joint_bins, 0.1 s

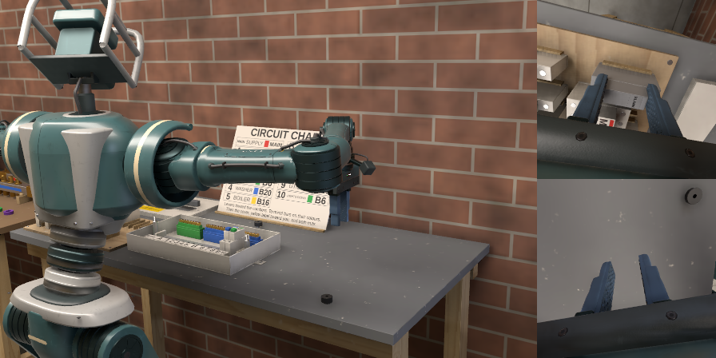R joints 117 83 -112 109 -86 93 -65, 382 -427 144, 0 0 -100, -100 0 0, 30. L joints 80 77 -86 68 -90 85 -99, 429 590 62, -1 0 -100, 100 -2 -1, 44. Torso joints 410. Base. Camera -846 -1101 569, 79 57 -23, 57 -82 -3

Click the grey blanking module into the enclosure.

128 128 128 128 128 128 128 69 131 129 129 129 127 132 128 81 128 128 128 128
